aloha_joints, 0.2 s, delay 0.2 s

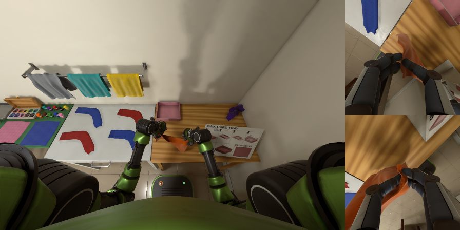R joints -13 -18 120 21 -67 147, 392 -109 213, 1 0 -100, -71 -70 -1, 0, tips 0 -4 141, 12 8 145, -12 7 144. L joints -18 -11 127 20 -81 143, 415 84 289, 8 6 -100, 56 -83 0, 0, tips 0 8 142, 12 -8 144, -12 -9 145. Torso joints 807. Base. Head 0 57. Camera 102 0 1020, 54 0 -84, 0 -100 0
[-0.316, -0.187, 2.217, 0.348, -1.414, 2.495, 0.00, 0.000, 0.008, 0.142, 0.012, -0.008, 0.144, -0.012, -0.009, 0.145, -0.235, -0.310, 2.092, 0.367, -1.169, 2.562, 0.00, 0.000, -0.004, 0.141, 0.012, 0.008, 0.145, -0.012, 0.007, 0.144, 0.807, 0.000, 0.000, 0.000, -0.001, 1.002]

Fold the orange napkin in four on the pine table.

[-0.307, -0.263, 2.298, 0.330, -1.407, 2.496, 0.00, 0.000, -0.006, 0.135, 0.012, 0.002, 0.139, -0.012, 0.003, 0.139, -0.281, -0.330, 2.251, 0.298, -1.278, 2.578, 0.00, 0.000, 0.008, 0.135, 0.012, -0.004, 0.139, -0.012, -0.003, 0.140, 0.807, 0.000, 0.000, 0.000, 0.000, 1.002]
